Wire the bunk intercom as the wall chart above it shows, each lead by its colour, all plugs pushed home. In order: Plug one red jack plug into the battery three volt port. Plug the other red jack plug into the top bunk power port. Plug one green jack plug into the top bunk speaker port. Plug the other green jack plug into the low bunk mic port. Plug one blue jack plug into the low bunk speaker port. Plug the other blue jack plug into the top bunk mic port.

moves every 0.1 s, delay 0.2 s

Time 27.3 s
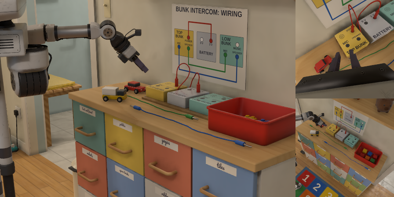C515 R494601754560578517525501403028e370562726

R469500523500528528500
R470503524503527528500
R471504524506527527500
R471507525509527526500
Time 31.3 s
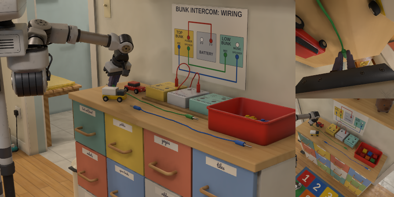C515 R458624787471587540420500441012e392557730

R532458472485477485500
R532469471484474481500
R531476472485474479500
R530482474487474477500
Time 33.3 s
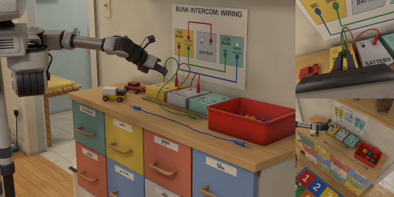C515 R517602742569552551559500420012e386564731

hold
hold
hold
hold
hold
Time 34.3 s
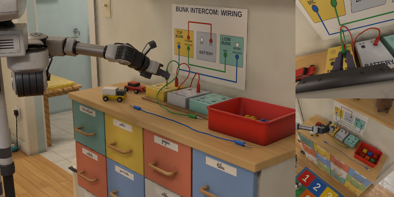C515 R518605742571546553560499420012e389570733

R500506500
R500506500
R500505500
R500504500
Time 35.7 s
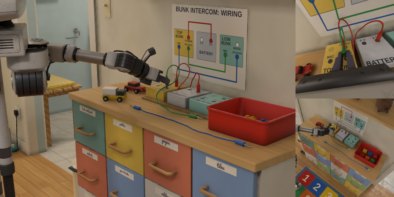C515 R518612742571545554561500420012e389576734

R500521499
R500513499
R500506499
R500499499
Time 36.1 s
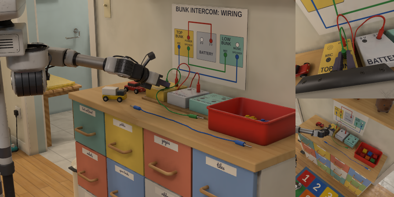C515 R518615742572543555560500420012e389580734

R500498499
hold
hold
R500500500
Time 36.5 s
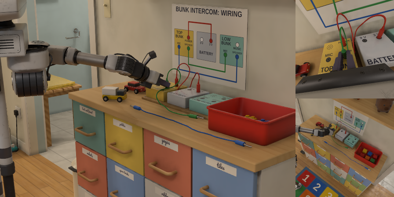C515 R518615742571546553561499420012e389578734

hold
hold
hold
R500500500500500500516
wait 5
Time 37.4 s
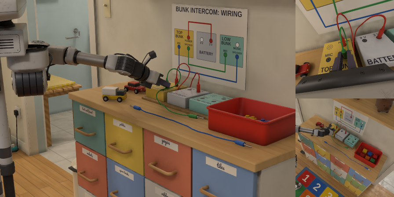C515 R518615742571546553560499420015e389578734

hold
hold
hold
R492492491
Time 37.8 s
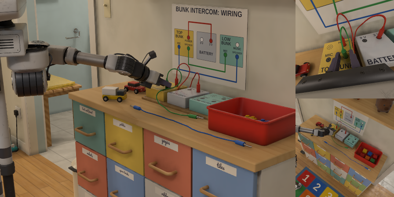C515 R518615742571546553560499420028e389578734

R484483480500499501500
R482475465497494504500e503475498
R486473455493489508500e527464497
R495478453488482512500e551461497
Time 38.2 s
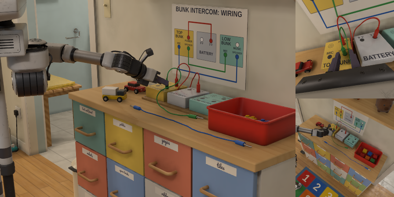C515 R515612739570546554561500421028e387576733

R502484458484476515500
R508489463481473515500
R511492466480473514500
R512494469478473511500
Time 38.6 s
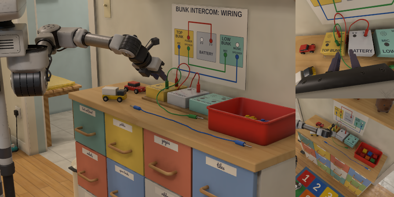C515 R512603720545567559580499440028e403562732

R513496472477473509500e551491483
R514498474476473507500e541490483
R515499475477473505500e535498486
R516501476476473502500e527501489
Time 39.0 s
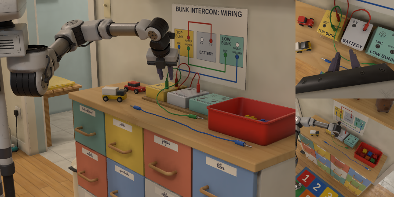C515 R517601708513588546597499474028e428558726

R517503478476473500500e518501492
R517503479476473497500e510506497
R517505479477473495500e506516502
R518508480477473493500e500523507
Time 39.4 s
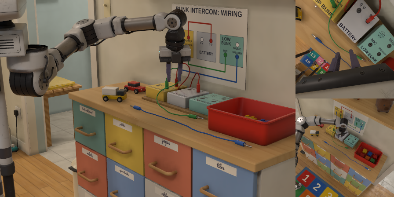C515 R523601698498599516599500513028e439557721

R518510480478474491500e494527510
R519513480479474488500
R519518481480473486500
R520527482482473485500
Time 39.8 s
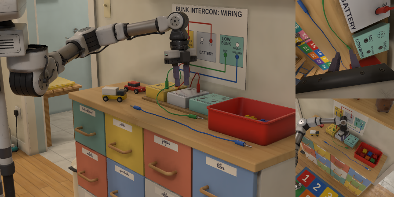C515 R529604691506599488590500544028e441565723

R519536483484476485500
R514539487490484489500
R507534492495492494500
R502520497
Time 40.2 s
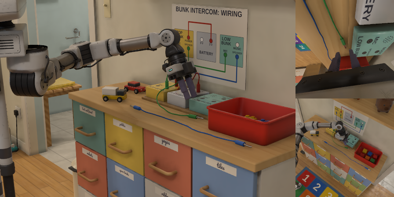C515 R538616683535588469566501575028e433579729

R500508499
R500501501
hold
hold
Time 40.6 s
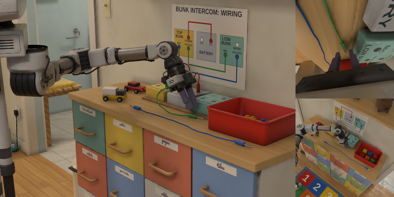C515 R539623681539587469563500578028e431585730

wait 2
R499503498
R497506497
R497509497
R498510498500499500500
R499510499
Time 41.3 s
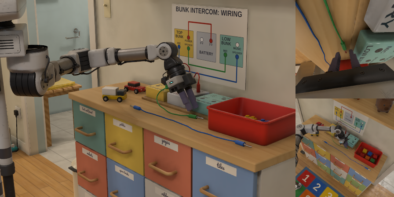C515 R539624681539587469563500578028e431586730

R499509500
R500507500
R500505499
R499503498
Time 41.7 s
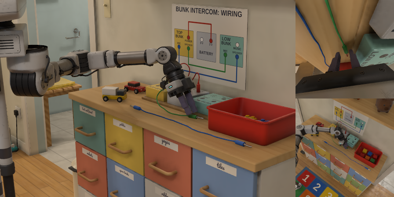C515 R538628680539587469562500578028e430587730

R498501497
R498500497
R498501497
R498503499
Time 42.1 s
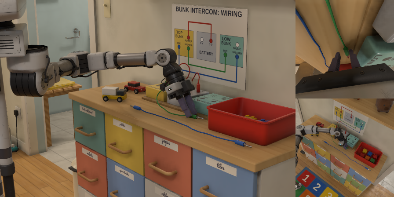C515 R538629680539587469562500578028e430588730

R499504500
R500505500
R500505500
hold
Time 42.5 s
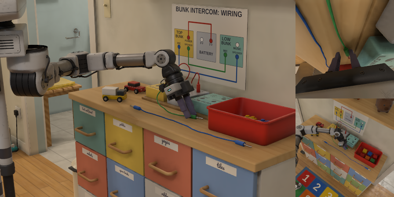C515 R537630679539587469562500578028e429588730

R500502500
R500502500500500500472
Re500503500
hold
hold
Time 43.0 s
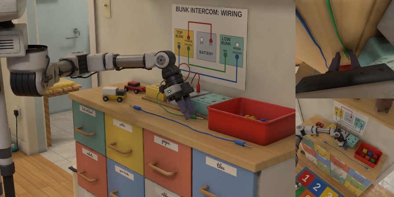C515 R537631679539587469562500578028e429589730

hold
hold
hold
hold
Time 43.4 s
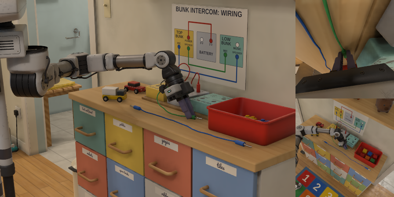C515 R537631679539587469562500578013e429589730

R500487499
R501471500501501501500
R502451503504507504500
R503442506508514509500
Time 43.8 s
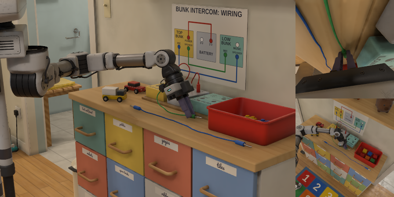C515 R537630679539587469562500578013e429589730

R504447508513521513500
R504459508517526515500
R503472507520529514500
R503478508522530513500
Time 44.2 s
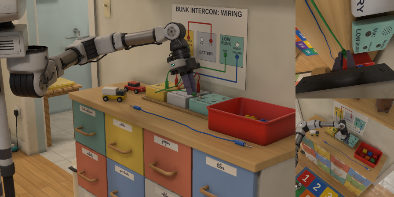C515 R538608682521594475577499563013e439573726

R503484509524530510500
R504487509525529508500
R504490510526529505500
R504491510526529503500
